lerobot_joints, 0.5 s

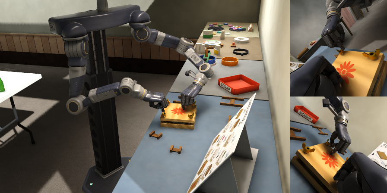R joints 49 11 -83 108 27 -54 -17, 415 58 936, 21 27 -94, 57 74 34, 0, tips 21 44 80, 18 46 124, 6 44 75, -10 40 66, -22 39 60. L joints 60 66 -98 76 121 -65 -86, 460 176 919, 1 -25 -97, -3 97 -25, 0, tips 21 -44 80, 17 -47 123, 6 -44 74, -10 -40 67, -22 -39 60. Torso joints 649. Base. Camera 1379 -848 1658, -70 57 -44, 65 76 -5
{"right_j1.pos": 48.8, "right_j2.pos": 11.3, "right_j3.pos": -82.9, "right_j4.pos": 108.0, "right_j5.pos": 27.0, "right_j6.pos": -53.8, "right_j7.pos": -17.0, "right_grip.pos": 0, "right_thumb_x.pos": 21.4, "right_thumb_y.pos": 44.4, "right_thumb_z.pos": 80.1, "right_index_x.pos": 17.5, "right_index_y.pos": 45.9, "right_index_z.pos": 123.9, "right_middle_x.pos": 5.7, "right_middle_y.pos": 43.8, "right_middle_z.pos": 74.8, "right_ring_x.pos": -10.3, "right_ring_y.pos": 40.1, "right_ring_z.pos": 65.9, "right_little_x.pos": -22.5, "right_little_y.pos": 38.7, "right_little_z.pos": 59.7, "left_j1.pos": 60.0, "left_j2.pos": 65.6, "left_j3.pos": -97.6, "left_j4.pos": 76.1, "left_j5.pos": 120.7, "left_j6.pos": -65.1, "left_j7.pos": -86.0, "left_grip.pos": 0, "left_thumb_x.pos": 21.1, "left_thumb_y.pos": -44.1, "left_thumb_z.pos": 80.4, "left_index_x.pos": 17.4, "left_index_y.pos": -47.3, "left_index_z.pos": 123.3, "left_middle_x.pos": 6.0, "left_middle_y.pos": -43.7, "left_middle_z.pos": 74.4, "left_ring_x.pos": -10.4, "left_ring_y.pos": -40.4, "left_ring_z.pos": 66.6, "left_little_x.pos": -22.4, "left_little_y.pos": -38.9, "left_little_z.pos": 60.1, "t1.pos": 649.5, "forward.pos": 0.0, "left.pos": 0.0, "turn_left.pos": 0.0}

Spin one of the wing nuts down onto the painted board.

{"right_j1.pos": 42.1, "right_j2.pos": 20.0, "right_j3.pos": -76.4, "right_j4.pos": 103.0, "right_j5.pos": 34.1, "right_j6.pos": -51.1, "right_j7.pos": -15.6, "right_grip.pos": 0, "right_thumb_x.pos": 21.6, "right_thumb_y.pos": 45.0, "right_thumb_z.pos": 80.5, "right_index_x.pos": 16.7, "right_index_y.pos": 48.5, "right_index_z.pos": 125.0, "right_middle_x.pos": 5.7, "right_middle_y.pos": 43.8, "right_middle_z.pos": 74.7, "right_ring_x.pos": -10.3, "right_ring_y.pos": 40.1, "right_ring_z.pos": 66.6, "right_little_x.pos": -22.4, "right_little_y.pos": 39.3, "right_little_z.pos": 59.7, "left_j1.pos": 59.7, "left_j2.pos": 64.9, "left_j3.pos": -98.2, "left_j4.pos": 75.0, "left_j5.pos": 119.9, "left_j6.pos": -64.9, "left_j7.pos": -86.8, "left_grip.pos": 0, "left_thumb_x.pos": 21.7, "left_thumb_y.pos": -44.4, "left_thumb_z.pos": 80.6, "left_index_x.pos": 18.6, "left_index_y.pos": -43.1, "left_index_z.pos": 122.4, "left_middle_x.pos": 5.9, "left_middle_y.pos": -43.2, "left_middle_z.pos": 74.6, "left_ring_x.pos": -10.3, "left_ring_y.pos": -40.4, "left_ring_z.pos": 66.5, "left_little_x.pos": -22.4, "left_little_y.pos": -38.9, "left_little_z.pos": 60.0, "t1.pos": 648.8, "forward.pos": 0.0, "left.pos": 0.2, "turn_left.pos": 0.0}
